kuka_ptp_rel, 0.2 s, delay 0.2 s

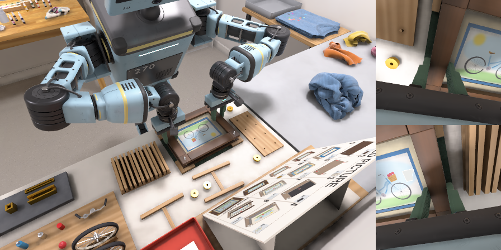R joints 131 31 -105 119 92 -77 87, 421 -100 42, 1 1 -100, -1 -100 -1, 31. L joints 119 36 -91 120 87 -89 84, 422 121 43, 0 1 -100, -1 -100 -1, 31. Torso joints 343. Base. Camera 904 -303 706, -57 33 -75, 52 86 -1

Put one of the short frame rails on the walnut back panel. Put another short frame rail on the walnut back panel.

R: GRIP(45.8)
L: GRIP(45.8)
